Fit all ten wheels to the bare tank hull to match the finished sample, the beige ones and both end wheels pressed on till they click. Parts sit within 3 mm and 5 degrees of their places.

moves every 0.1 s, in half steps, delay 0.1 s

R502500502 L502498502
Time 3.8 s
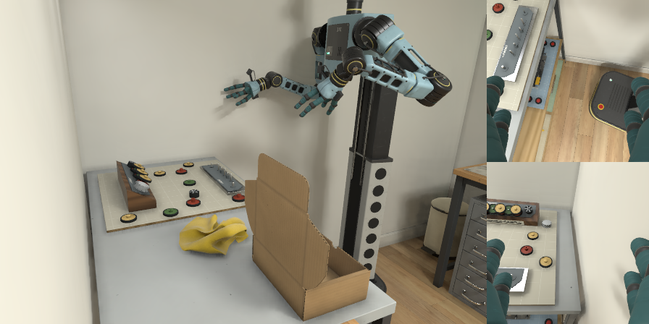C518 R488552657411534469463487592112t519434631i519566631m481566631r481434631e604551706 L563549555460576551582504557112t519566631i519434631m481434631r481566631e657528542

B502501503
B506502511
B511505522
B517508533
B523511543
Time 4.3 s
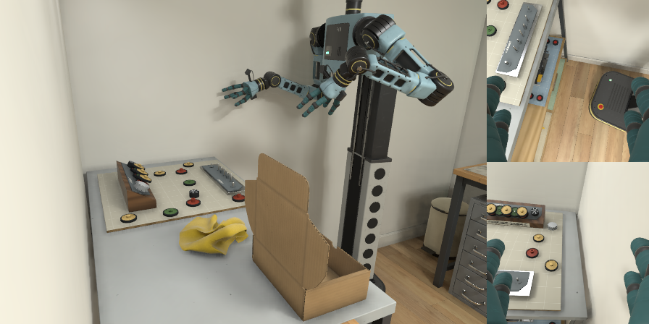C518 R484552648413534464458487590112t519434631i519566631m481566631r481434631e597551702 L565548550458576549578504562112t519566631i519434631m481434631r481566631e659528542

R496500496 B529514553
B533516562
R498500498 L498502498 B536518569
B539520575
B541521579
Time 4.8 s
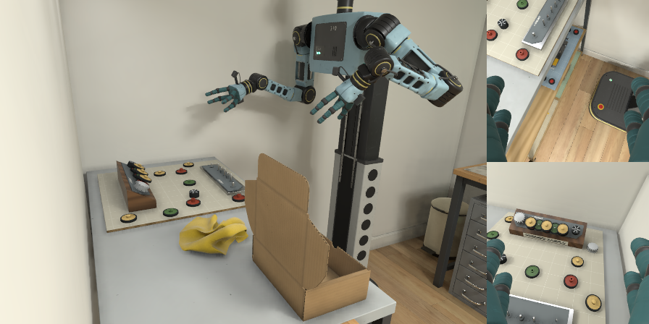C518 R471552603424534445439487578112t519434631i519566631m481566631r481434631e570551681 L572548526448576538563504578112t519566631i519434631m481434631r481566631e666528539

B543522582
B544522584
B544522584
B542522581
B540521577
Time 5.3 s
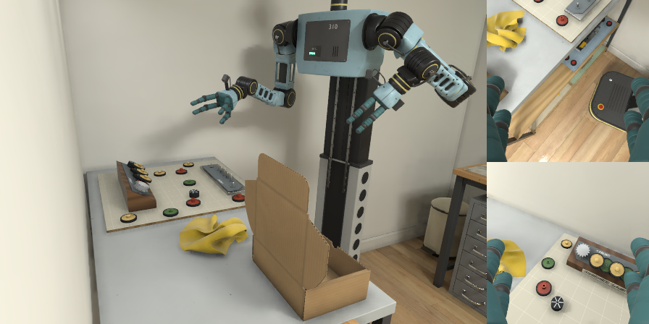C518 R471552542443534425418487556112t519434631i519566631m481566631r481434631e543551646 L590549498439576521537504593112t519566631i519434631m481434631r481566631e676528538

B538519573
B535517567
B531515559
B526513550
B521510540
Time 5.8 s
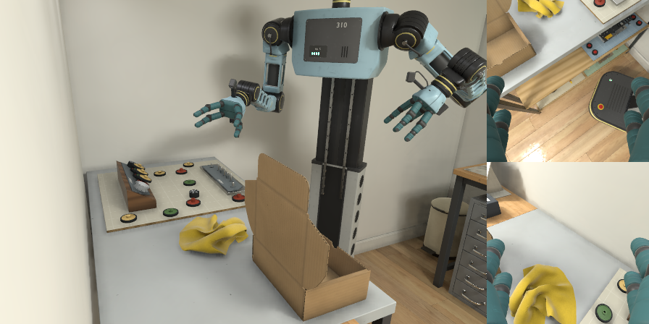C518 R484552496461534414408487536112t519434631i519566631m481566631r481434631e530551615 L610549480436576507515504599112t519566631i519434631m481434631r481566631e684528540

B516507529
B510504518
hold
hold
hold
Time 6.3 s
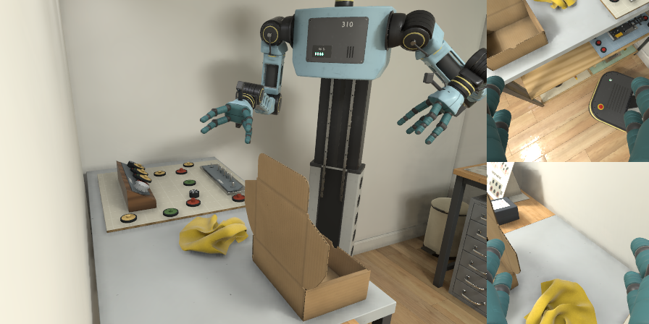C518 R489552486467534412406487531112t519434631i519566631m481566631r481434631e527551606 L615549477435576503509504600112t519566631i519434631m481434631r481566631e686528541

hold
hold
R498502500t500501500i500499500m500499500r500501500
R493512513504504498500t500512500i500488500m500488500r500512500
R482524528505508494500
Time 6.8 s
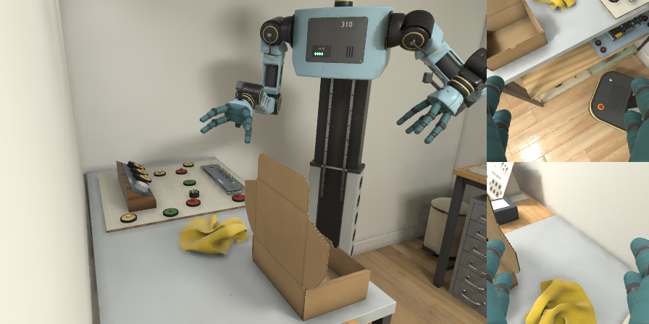C518 R488553486466535412406487531109t519438632i519563632m481563632r481437632e527551606 L615549477435576503509504600112t519566631i519434631m481434631r481566631e686528540

R470544549511514487500t500511499i500489499m500489499r500511499
R459562566517520483500t500511499i500490499m500490499r500510499
R450574576520524480500t500512500i500489500m500489500r500511500
R448580579522526480500t500513500i500488500m500488500r500512500
R447582581522528480500t500513500i500488500m500488500r500512500
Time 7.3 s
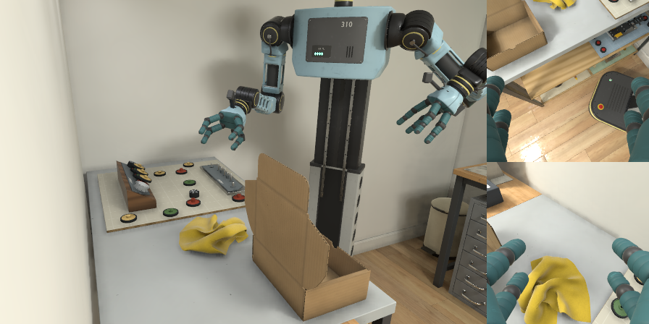C518 R481565498460547421409494542071t519458631i519545631m481545631r481455631e531550611 L615549477435576503509504599112t519566631i519434631m481434631r481566631e686528540

R447584581522528478500t500512500i500488500m500488500r500512500e514494521
R447584581522528478500t500505500i500489500m500489500r500511500e507494517
R447584581522528478500t500504500i500495500m500495500r500505500e501496514
R445584581522526480500t500501500i500499500m500499500r500501500
R445584581520526480500t500507499i500492499m500492499r500508499
